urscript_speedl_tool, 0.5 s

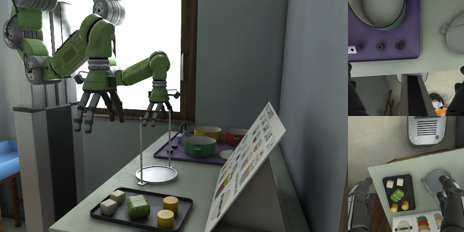R -208 166 760, 0 100 0, 43 0 90, 126, tips 18 -73 147, 18 73 147, -18 73 147, -18 -73 147. L -59 244 1109, 0 100 0, -36 0 -93, 126, tips 18 101 127, 18 -102 129, -18 -102 129, -18 102 129. Base. Camera 384, 0 19 98, 100 -1 0

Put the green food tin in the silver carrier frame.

speedl(in_tool([-0.145, -0.050, 0.068, 0.00, -0.01, 0.73]), a=5) # right
rq_move(67) # right
set_thumb([0.000, 0.032, 0.000]) # right
set_index([0.000, -0.042, 0.001]) # right
set_middle([0.000, -0.042, 0.001]) # right
set_ring([0.000, 0.042, 0.001]) # right
speedl(in_tool([0.245, -0.108, -0.053, 0.00, -0.01, -1.41]), a=5) # left
rq_move(0) # left
set_thumb([0.000, -0.026, 0.023]) # left
set_index([0.000, 0.029, 0.021]) # left
set_middle([0.000, 0.029, 0.021]) # left
set_ring([0.000, -0.032, 0.020]) # left
set_base([0.000, 0.000, 0.000])
